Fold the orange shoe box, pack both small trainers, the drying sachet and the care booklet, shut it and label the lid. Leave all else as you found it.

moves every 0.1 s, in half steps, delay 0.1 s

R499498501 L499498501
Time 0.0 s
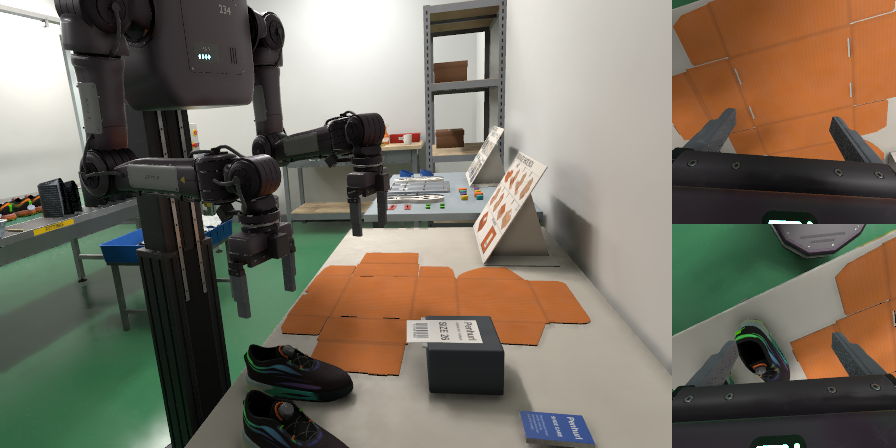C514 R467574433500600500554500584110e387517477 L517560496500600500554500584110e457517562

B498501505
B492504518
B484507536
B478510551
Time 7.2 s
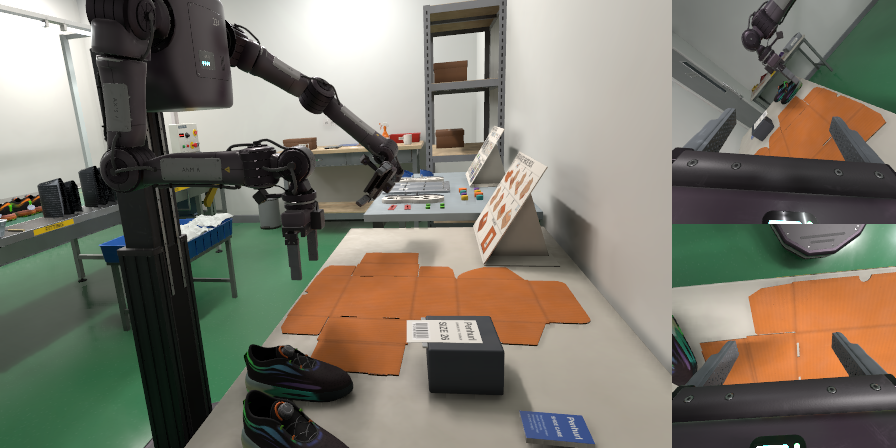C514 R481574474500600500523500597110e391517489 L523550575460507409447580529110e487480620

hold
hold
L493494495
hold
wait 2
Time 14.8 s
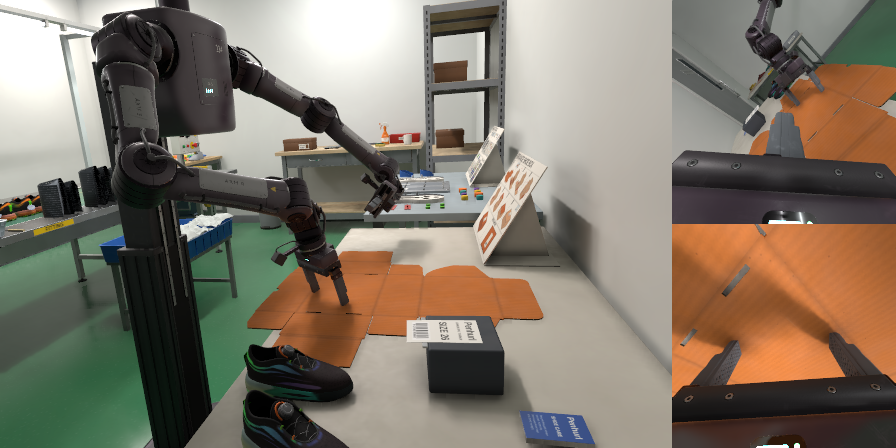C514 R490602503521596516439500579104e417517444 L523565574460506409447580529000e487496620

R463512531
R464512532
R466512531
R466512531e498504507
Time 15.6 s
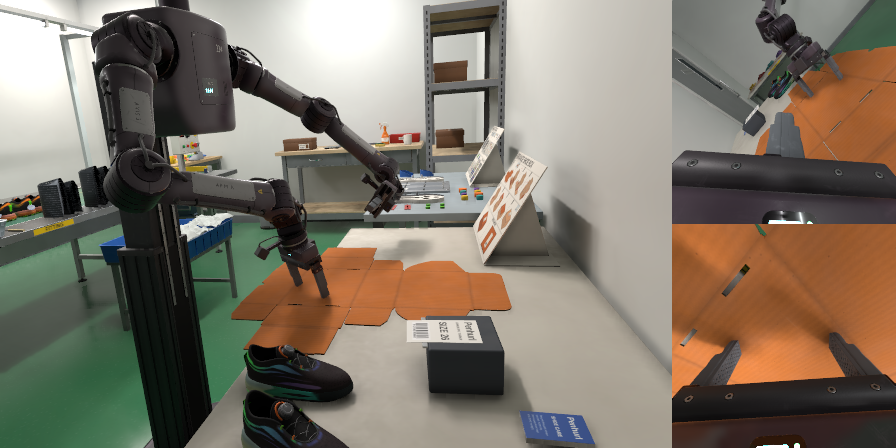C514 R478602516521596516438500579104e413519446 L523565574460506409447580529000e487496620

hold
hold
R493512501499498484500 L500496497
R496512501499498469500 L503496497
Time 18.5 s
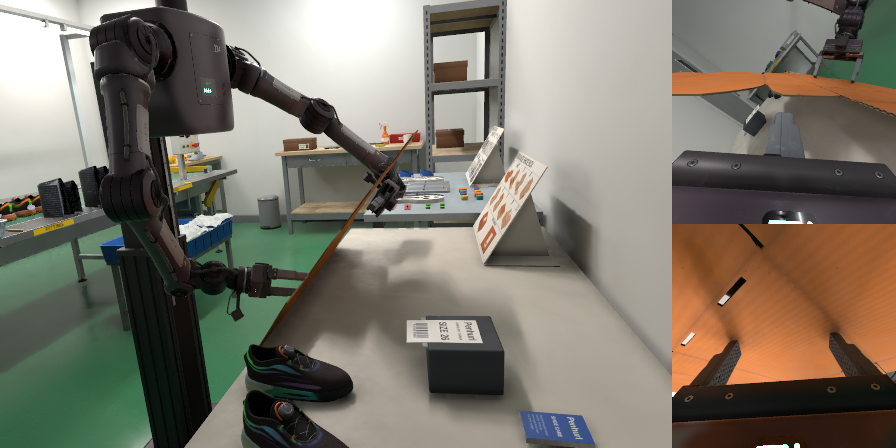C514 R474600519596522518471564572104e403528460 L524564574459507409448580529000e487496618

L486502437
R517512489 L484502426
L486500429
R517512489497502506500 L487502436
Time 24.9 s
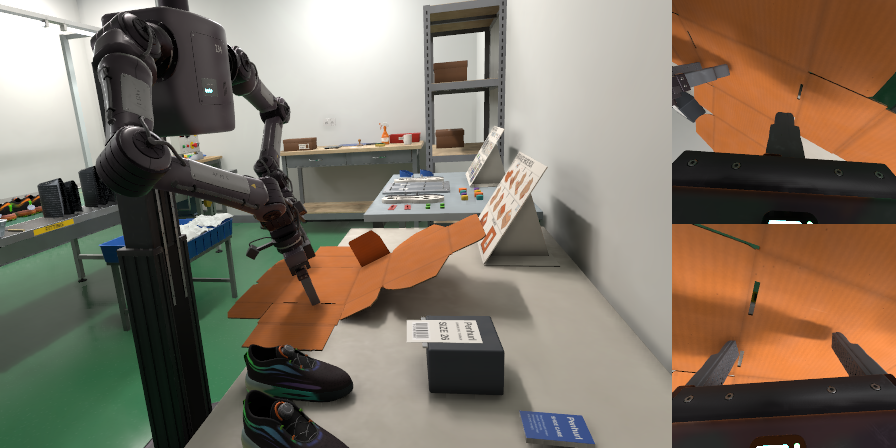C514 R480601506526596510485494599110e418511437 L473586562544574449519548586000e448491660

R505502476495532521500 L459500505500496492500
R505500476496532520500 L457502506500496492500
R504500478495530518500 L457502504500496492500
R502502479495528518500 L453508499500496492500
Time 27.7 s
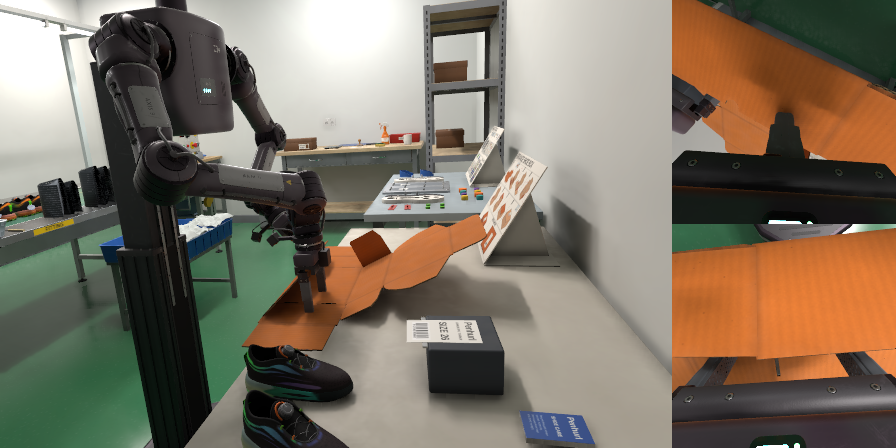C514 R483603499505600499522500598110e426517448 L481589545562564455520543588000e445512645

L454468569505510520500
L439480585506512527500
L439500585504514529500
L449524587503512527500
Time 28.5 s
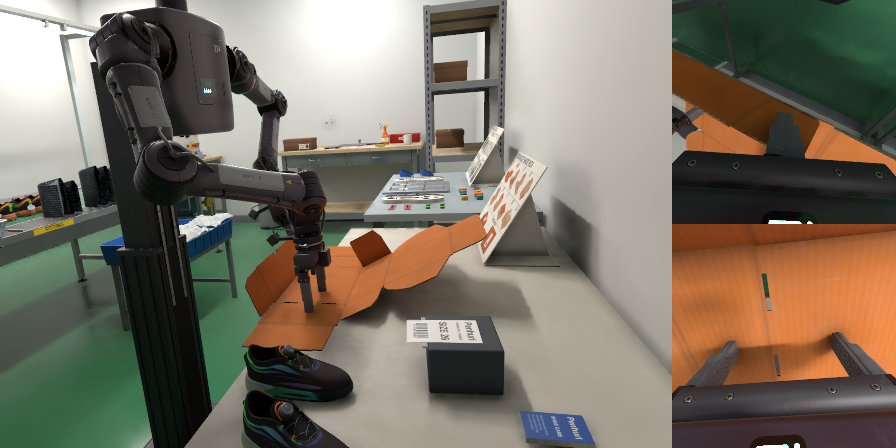C514 R483603499505600499522500598110e426517448 L469592575531580449519547586000e447483664

L576506471505510520500
L562500441506514524500e550530468
L535496420507516529500
L501498409508516533500
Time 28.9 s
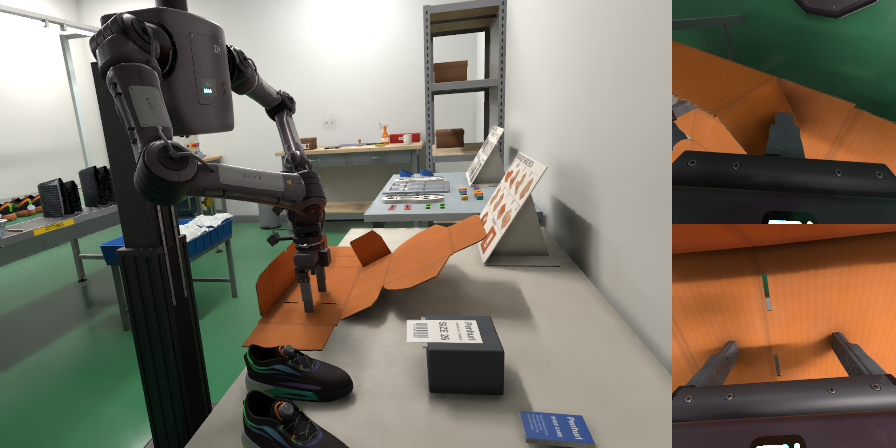C514 R483603499505600499522500598110e426517448 L482593564510586450519548586000e457489658

L473504411508516533500
L446514422507516529500
L434522439506514524500
L448522464505510517500
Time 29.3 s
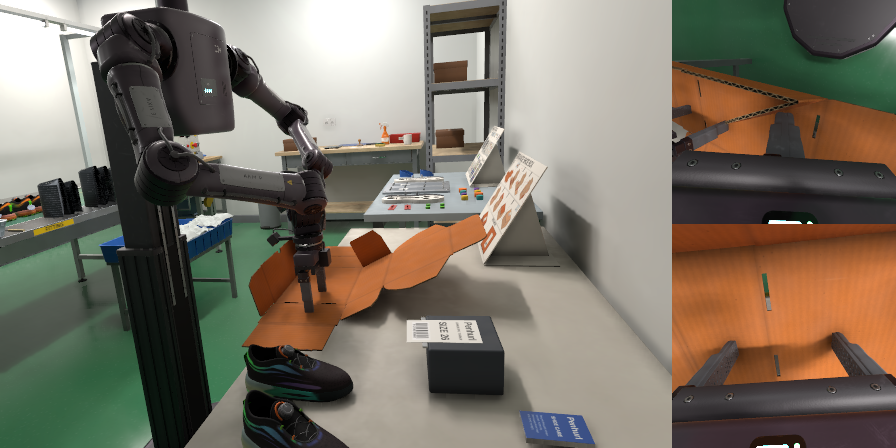C514 R483603499505600499522500598110e426517448 L474595550488588454519547586000e464498648

L472514485502506509500
L504508499500500500500
L534504504502498496500
L568500506506496489500e520492490
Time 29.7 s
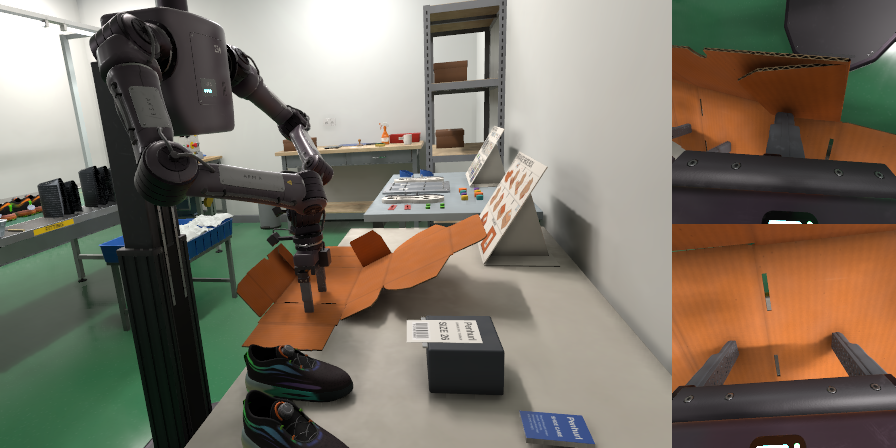C514 R483603499505600499522500598110e426517448 L473598547484589456519546587000e467502642

L589500503509494483500e526492481
L582504493519494483500e531504463
L562508482528496483540e537514442
L536510468533498486540
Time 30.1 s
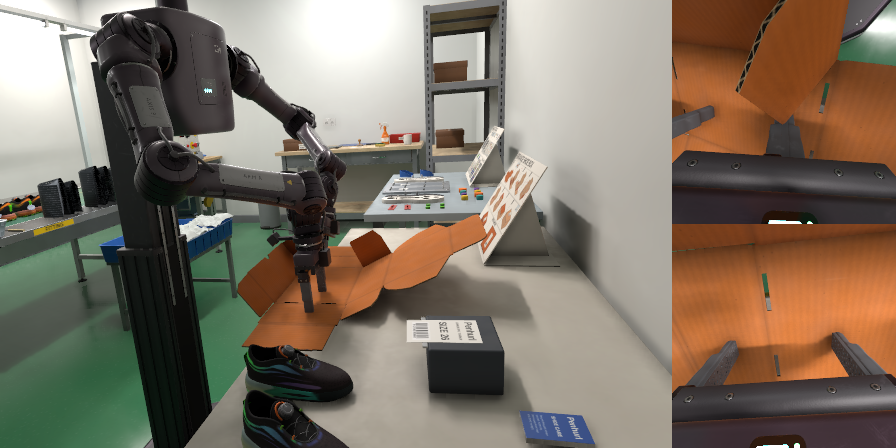C514 R483603499505600499522500598110e426517448 L489599546496595469521532593000e473503634

L515510460537498488540
L502508455539500489540
L495506456534500490540
L496502471522500494540
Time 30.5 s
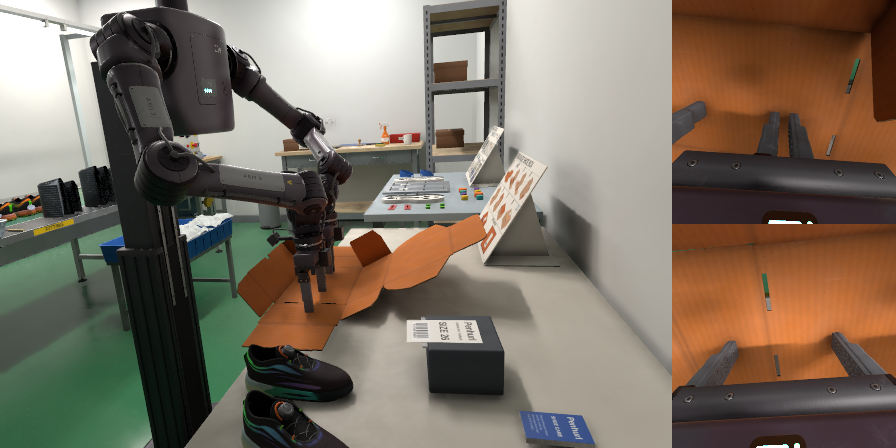C514 R483603499505600499522500598110e426517449 L491601537504600495521504598025e480508612

L498500491509500498540
L500500503503500500540
L499500501500500500540
L499500499500500500540
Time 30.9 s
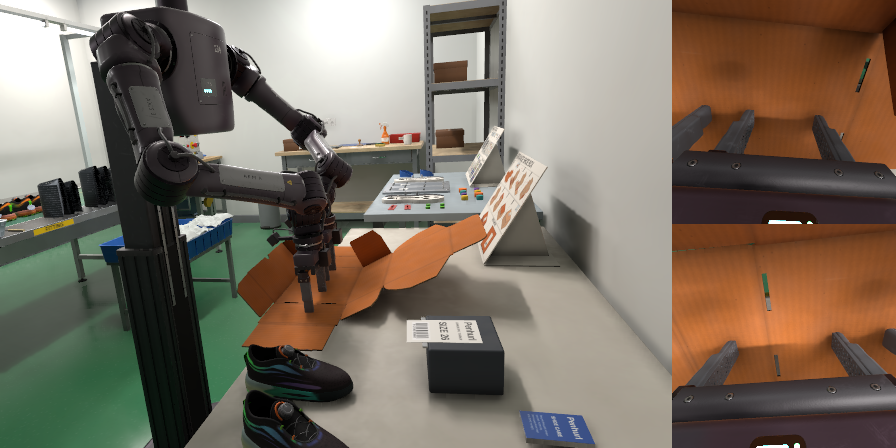C514 R483603499505600499522500598110e426517449 L491601536505600499521500598075e480509608

L499500499500500500528
L500500500
hold
hold
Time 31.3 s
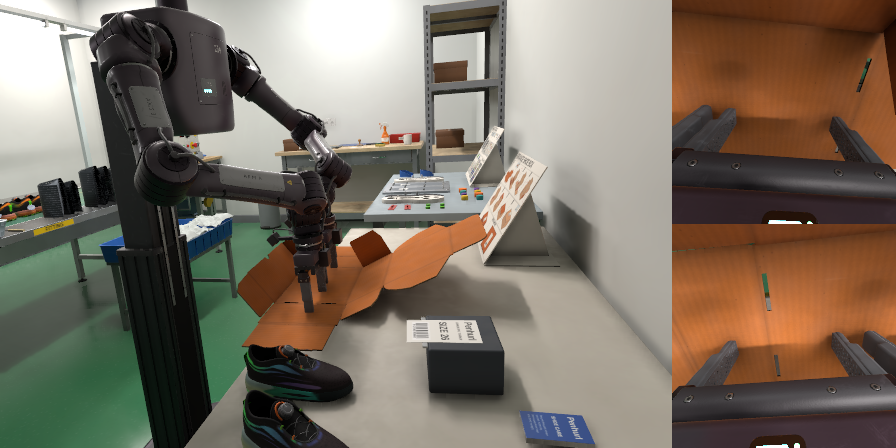C514 R483603499505600499522500598110e426517448 L491601536505600499521500598110e480509608

hold
hold
hold
L499500501
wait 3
L501510499
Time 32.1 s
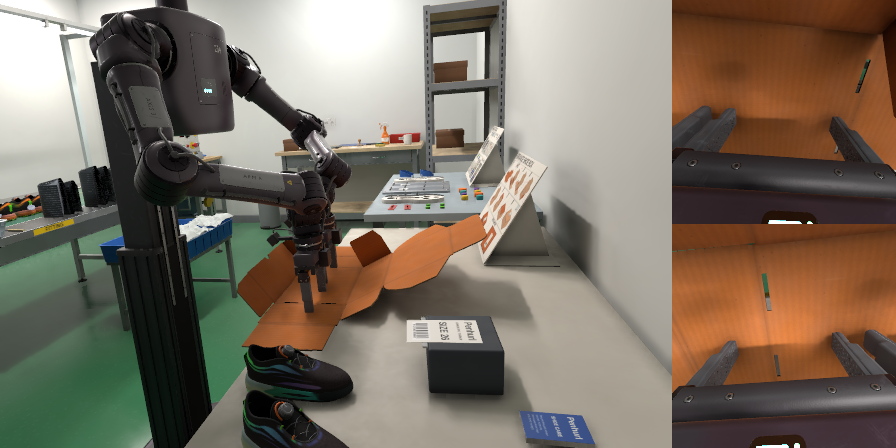C514 R483603499505600499522500598110e426517448 L491601536505600499521500598110e480509608

R494522497499500499460 L503522500
R494516497499500499460 L501524499
R496510496500500500460 L501522499
R496494490503500500500 L501524499
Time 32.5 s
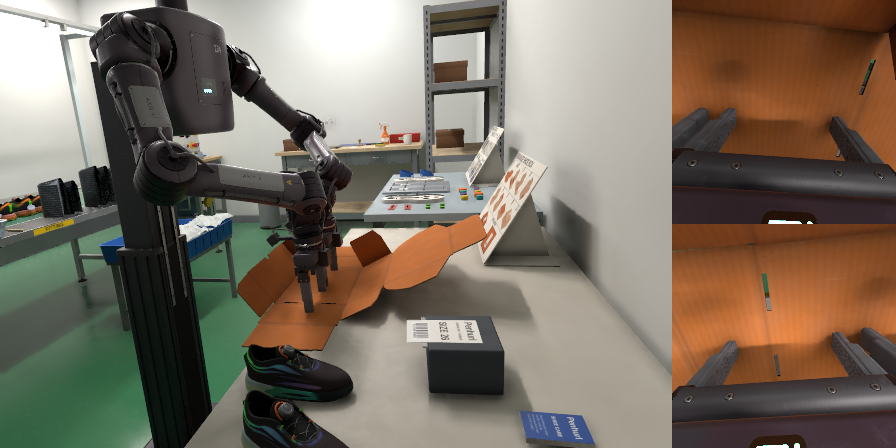C514 R483603499505600499522500598110e425517448 L491603536505600499521500598110e480510607

R498478480509500498500
R506474468519502491463
R509480457529502487500
R509484451533502486500
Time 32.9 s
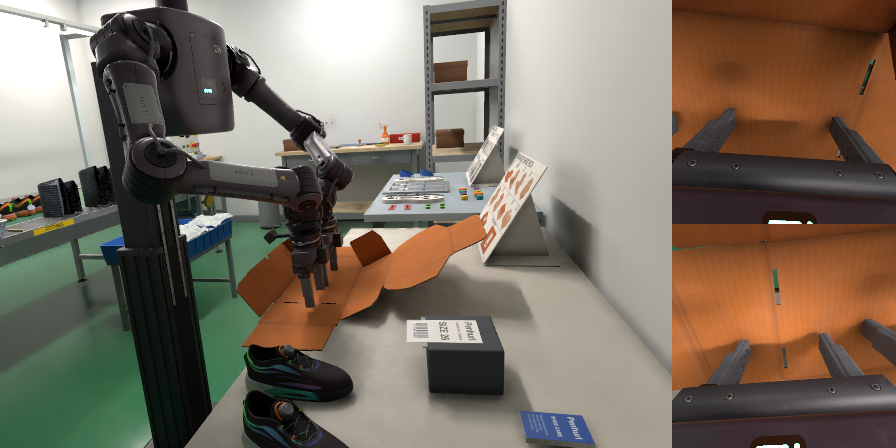C514 R483599495508600506523493597073e421514442 L491603536504600499521500598110e480510607

R511484450535502485500
R512484448535502485500
R512482448535502485500
R512482448535504485500
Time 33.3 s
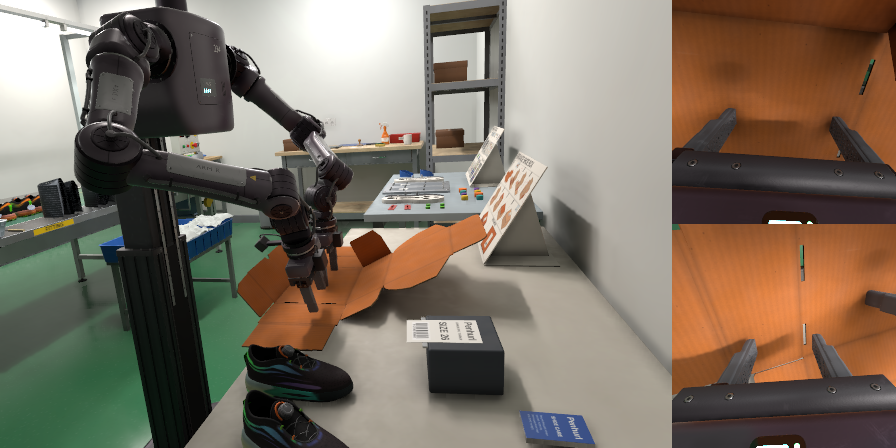C514 R486595482520592533522463590065e407505429 L491603536504600499521500598110e480510607

R512484448536504483500
R514484450535502482500
R519484453533500483500
R539490462531498483500
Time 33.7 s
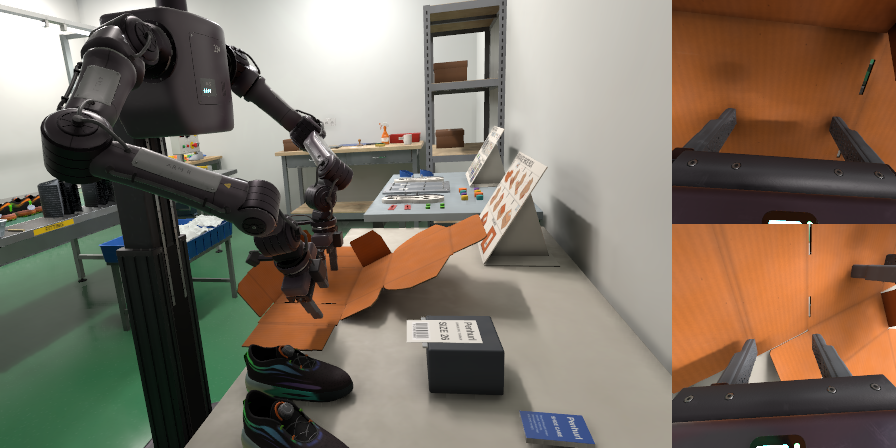C514 R488591471532577555517438577065e402502426 L491603536504600499521500598110e480510607

R559498476528494480500
R574506489525490477500e588520528
R581508497522488477500e613508535
R572506508516492482500e604504537
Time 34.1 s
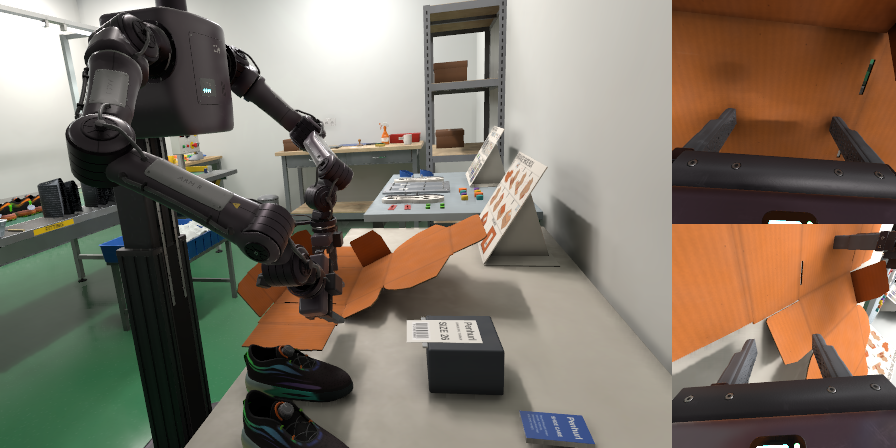C514 R502591466539558572502422562065e420505432 L491603536504600499521500598110e480510607

R553504519510494488500e576504539
R528502531505496490500e531512526
R511498539500500492500e485518508
R490490534495502483500e438518489
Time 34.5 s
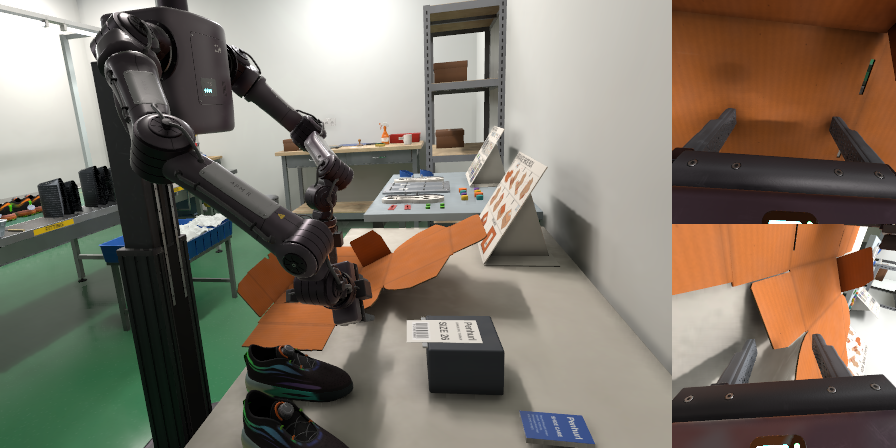C514 R512592472540548578491418556065e428507438 L491603536504600499521500598110e480510607

R474478521493502471500
R460472515492500464500
R453472516492500467500
R439476523491502478500
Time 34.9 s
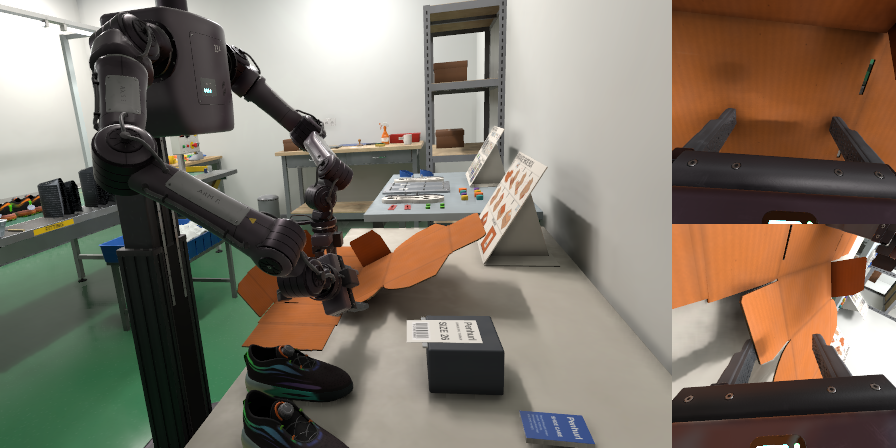C514 R505587477551543575474425561065e407509433 L491603536504600499521500598110e480510607

R426480529492506494500
R439486542490508512500
R462486553487510525500
R489488562489508529500
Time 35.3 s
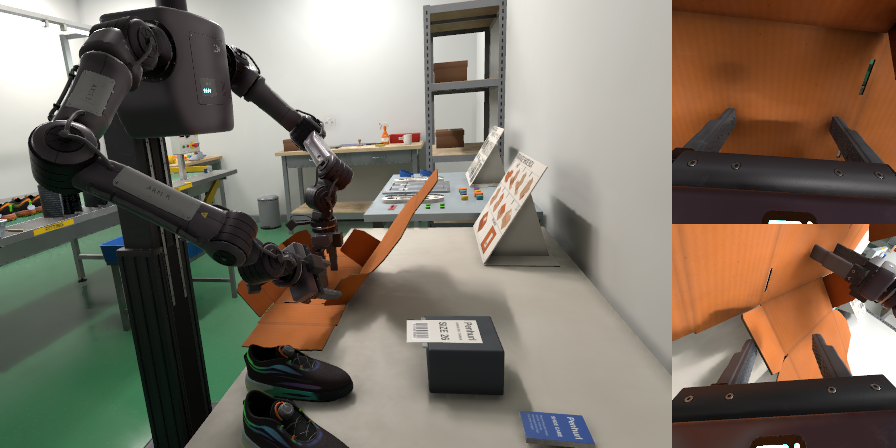C514 R492583484554549568477430568065e392505429 L491603536504600499521500598110e480510607

R507494564493506534500
R528502569494504535500
R541514571494504535500
R552530569492504529500
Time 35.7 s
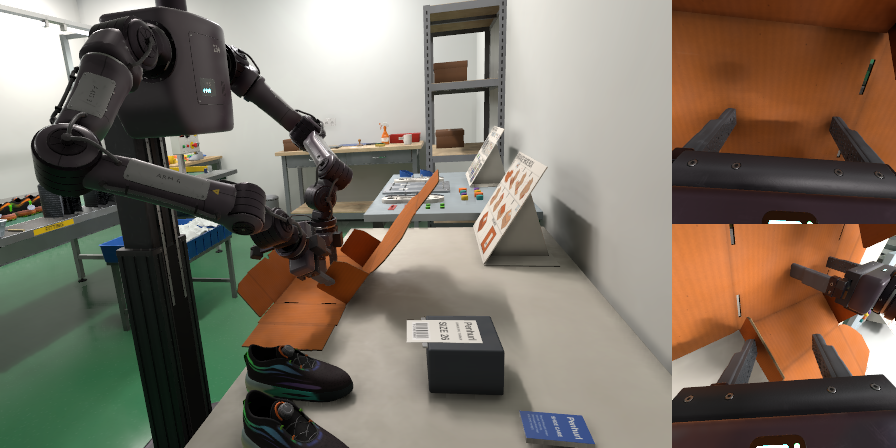C514 R494582499542566562498432573065e401511434 L491603536504600499521500598110e480510607

R558544564490502522500
R547544546491500514500
R531536526493500507500
R512520508
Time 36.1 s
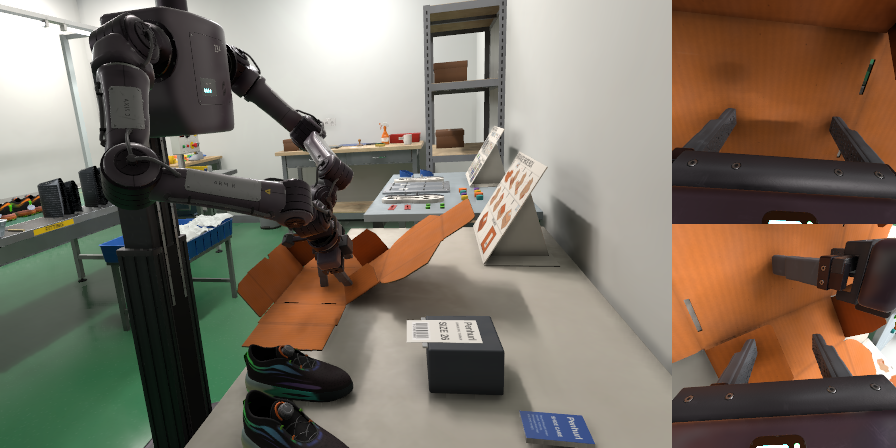C514 R504590510533575557509437577065e415517444 L491603536504600499521500598110e480510607

R499502496499502499500
R476474476500500494500
R457452455501500489460e440470443
R454454431495502488460
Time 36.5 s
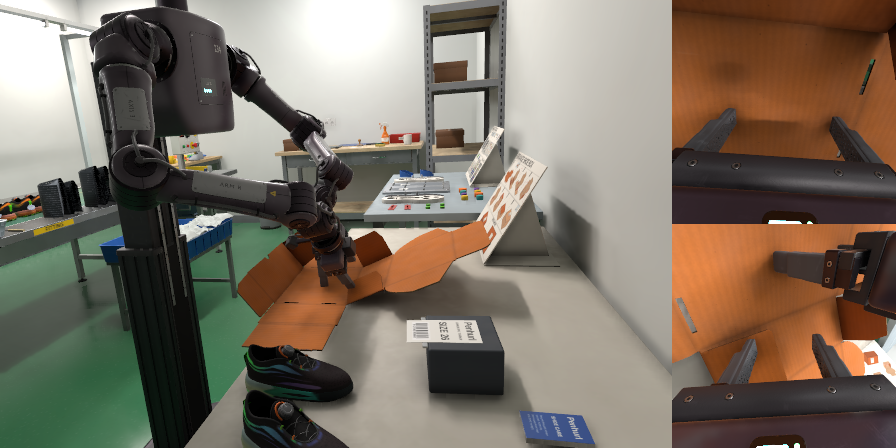C514 R503588508535575556508438578065e410515439 L491603536504600499521500598110e480510607

R453470416488502490460
R446490414487504495500
R431508422491506502460
R423516427495508507460
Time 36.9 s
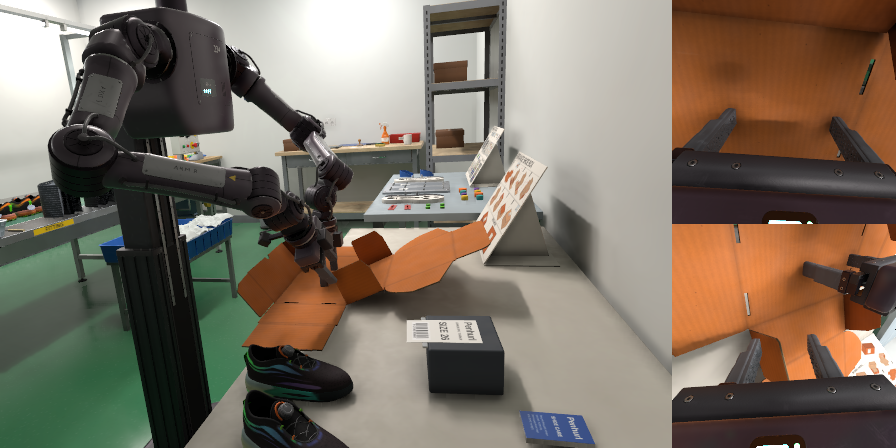C514 R491583490540578549507444583039e396504428 L491603536504600499521500598110e480510607

R420518430494510508468
R417520435494510508500
R416522444495508507500
R413526463494508500500
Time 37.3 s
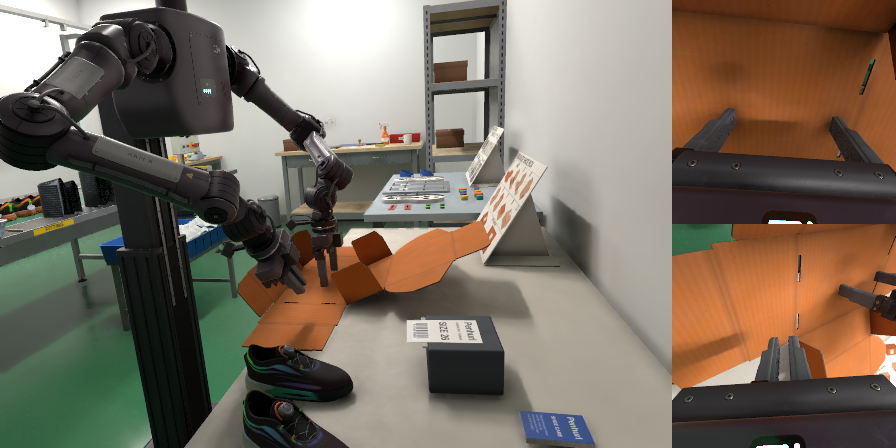C514 R472587475539582542516449584000e385490421 L491603536504600499521500598110e480510607

R410526484493510493500
R405528503493510490500
R403530512494510487500
R402530517494510484500
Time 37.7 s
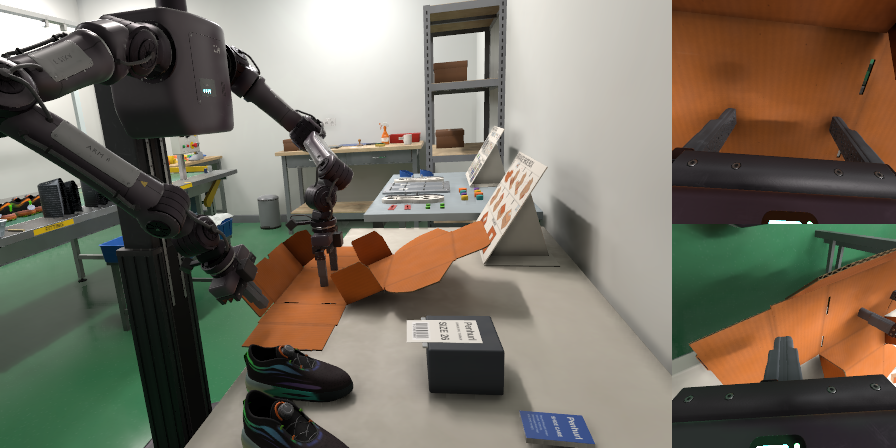C514 R452593473546581536519452585000e377480419 L491603536504600499521500598110e480510607

R407528514494508484500
R443518509493506490500
R481506503
hold
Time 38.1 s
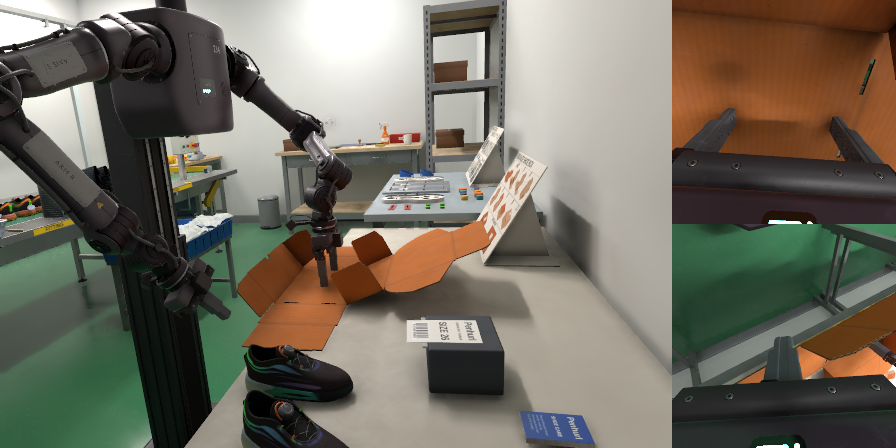C514 R435598475555578530519454586000e372481422 L491603536504600499521500598110e480510607

hold
hold
hold
R506500500
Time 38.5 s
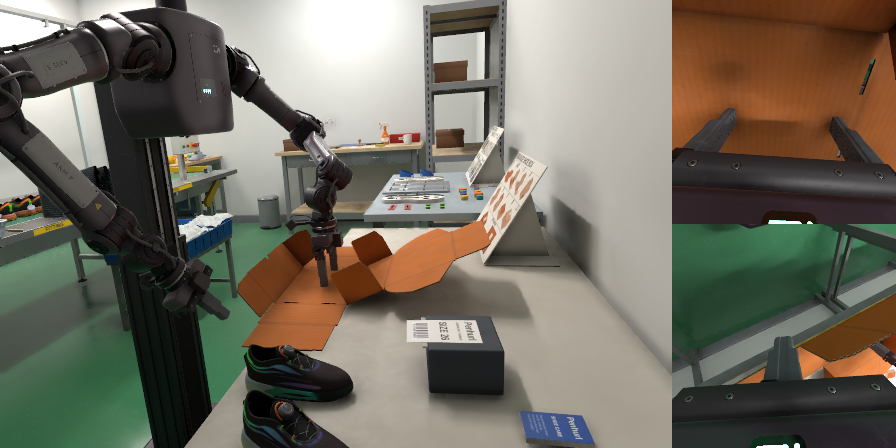C514 R436598475555578530519454586000e372481422 L491603536504600499521500598110e480510607

R506502500
hold
R503500500
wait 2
R507500523
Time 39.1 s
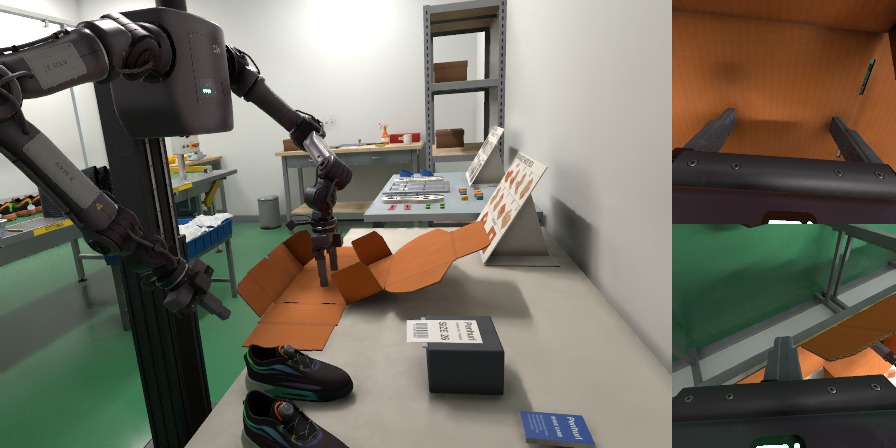C514 R436598475555578530519454586000e372481422 L491603536504600499521500598110e480510607

R512500546
R514500554e491530517
R517500552501500501500e498530515
R535492533501498504500
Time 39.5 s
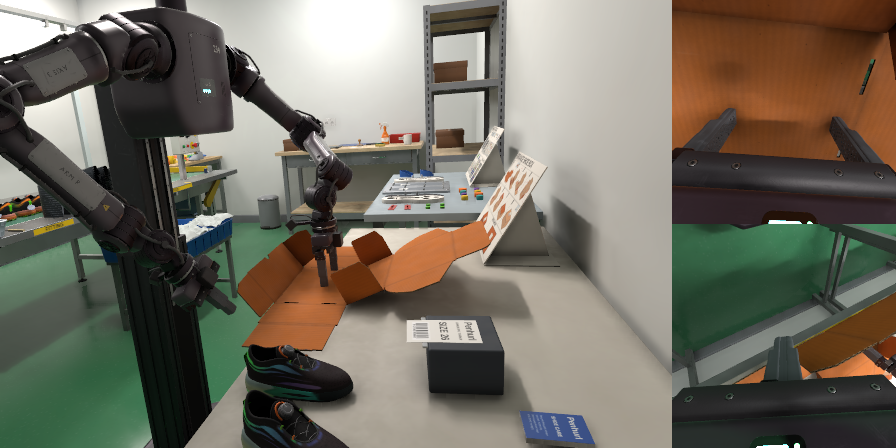C514 R438598484555578530520454586000e370487425 L491603536504600499521500598110e480510607

R555484512501496507500
R577478495504494510500
R588478487505492514500
R589486497505488520500
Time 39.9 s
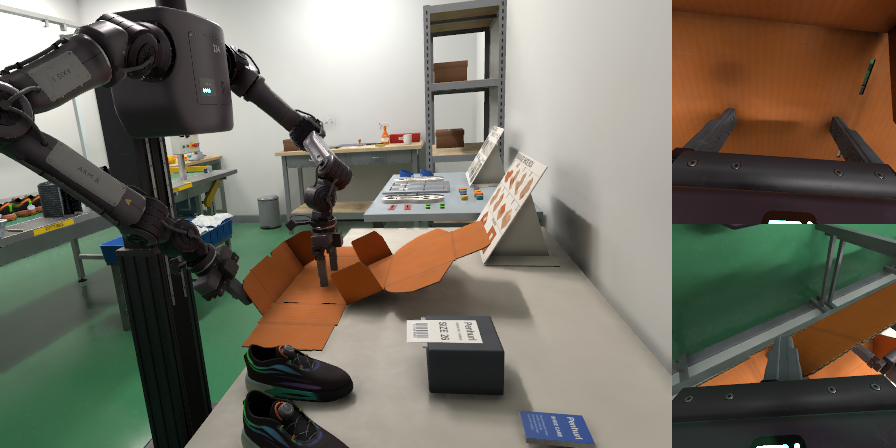C514 R451594487549581533519453586000e376490424 L491603536504600499521500598110e480510607

R581496515506486527500
R563494545507486529500
R545492573507484529500
R517502587506482530500
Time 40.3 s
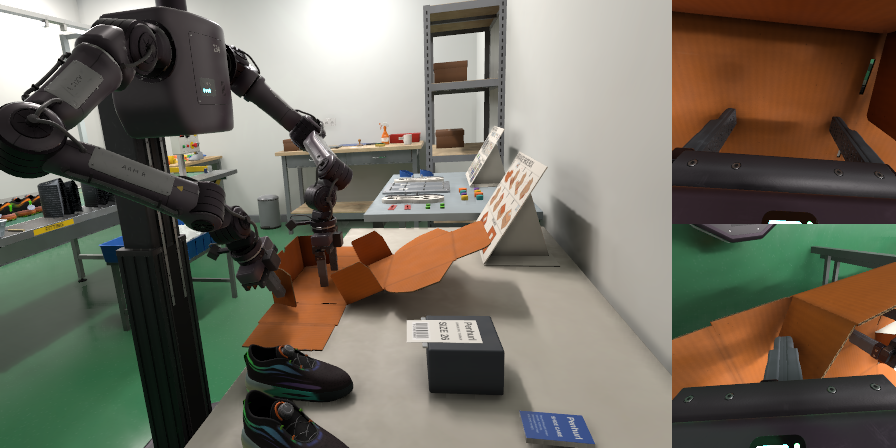C514 R467593493529587541519453586000e390505430 L491603536504600499521500598110e480510607

R494510589506484530500
R478520580507486526500
R469524564506490522500
R471518537504494513500
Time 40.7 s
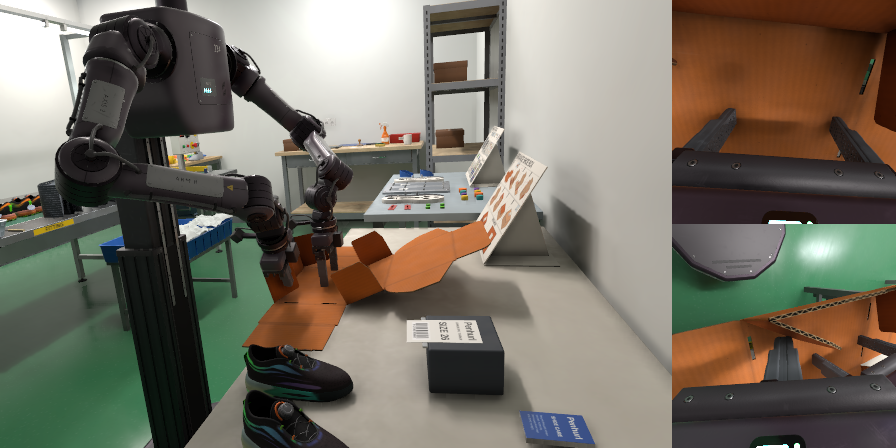C514 R465596511506588546519453586000e401516440 L491603536504600499521500598110e480510607

R485508513
R502492485499500499500
R519476464497502494500
R535462441496500490500
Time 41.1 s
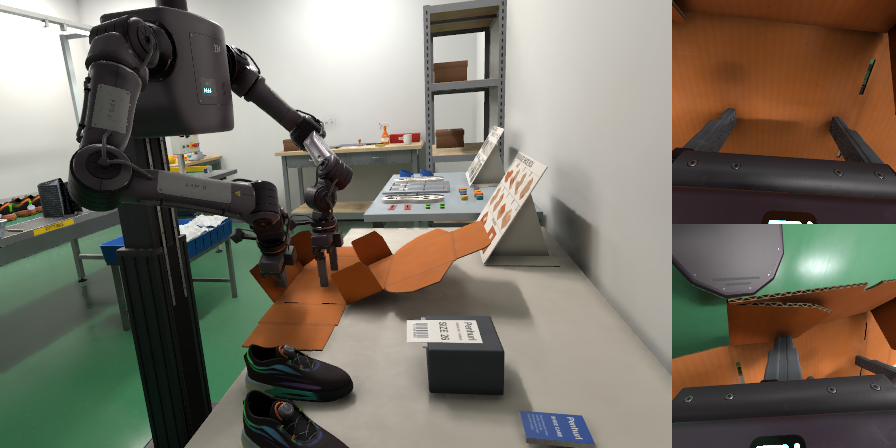C514 R463595512504588547519454587000e401515438 L491603536504600499521500598110e480510607

R546456429495496486500
R552458426492484485500
R550464430488472487540
R542462445485464487540
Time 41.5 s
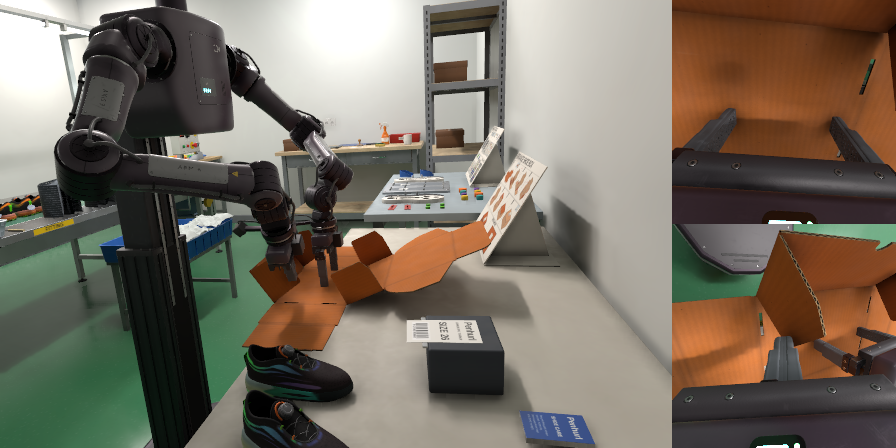C514 R473586496509590543507457590000e404508432 L491603536504600499521500598110e480510607

R529460460484456488540
R521456470482452486540e542474484
R518454475481450485540e545460475
R515454478481450485540e548448473
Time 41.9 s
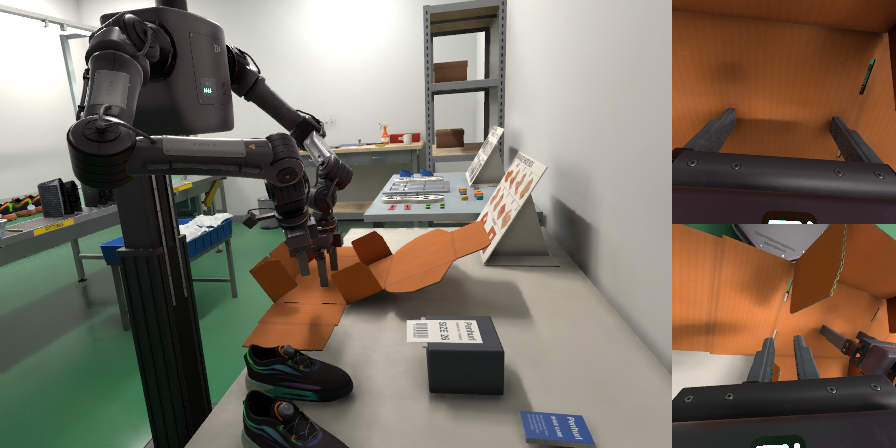C514 R479577488507594533472470591037e413502428 L491603536504600499521500598110e480510607

R512458478482454486540e542446475
R509476486489472494540e528466486
R503492494497490500538
R500500500500498500500
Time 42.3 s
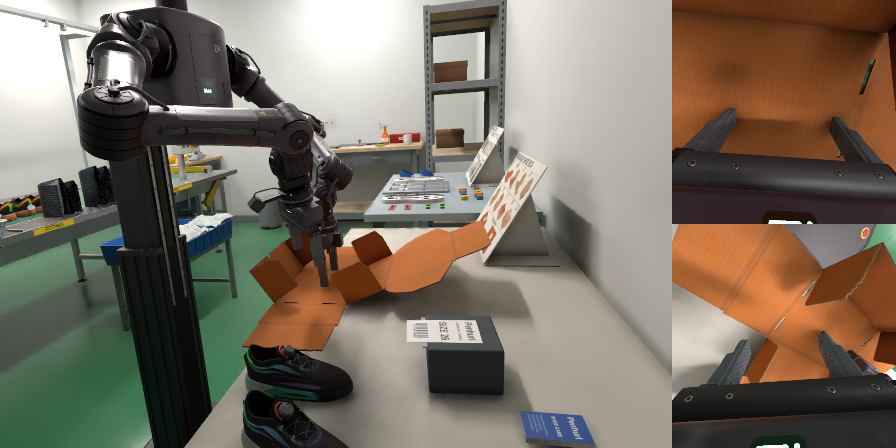C514 R482570484506597525446482582094e419494424 L491603536504600499521500598110e480510607

hold
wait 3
R500500500
hold
R499500499
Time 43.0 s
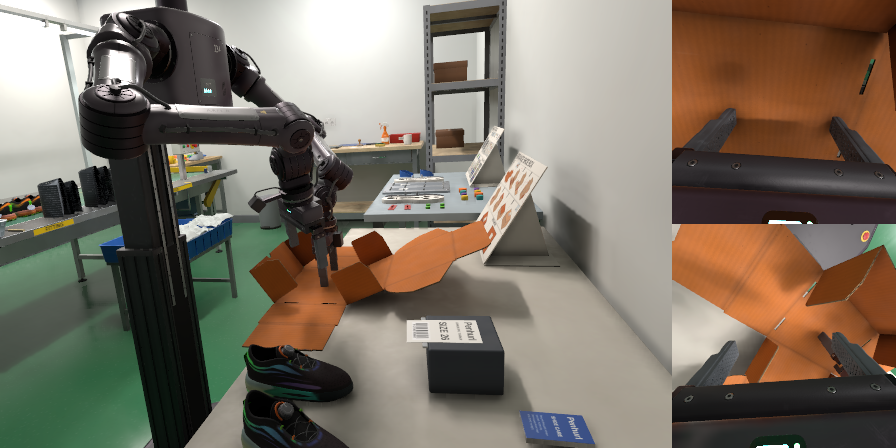C514 R482570484506597525446482582110e419494424 L491603536504600499521500598110e480510607

hold
hold
hold
R520506507492478500500e543492509
R538510512485454498500e583478519
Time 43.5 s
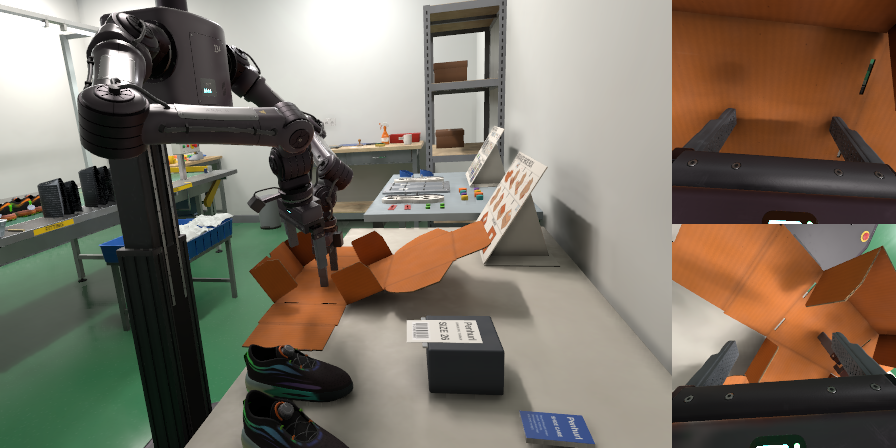C514 R482570484505597524444483581110e423493425 L491603536504600499521500598110e480510607

R549510512482446498500e594470526
R549510512482446498500e592462530
R546508512480446496500e588456534
R545508511482446495500e582454539
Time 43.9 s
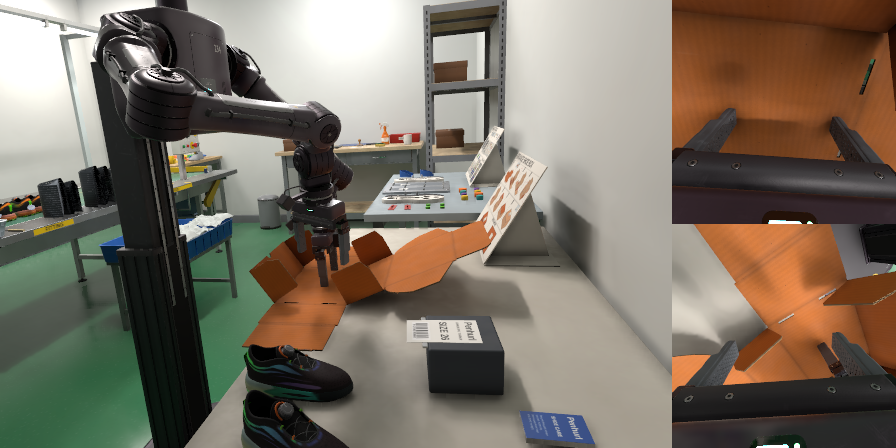C514 R492573487500599512416493553110e443485432 L491603536504600499521500598110e480510607

R538514509483452496500e563470540
R529518506487462498500
R513526505492478500500
R493530504497492500500
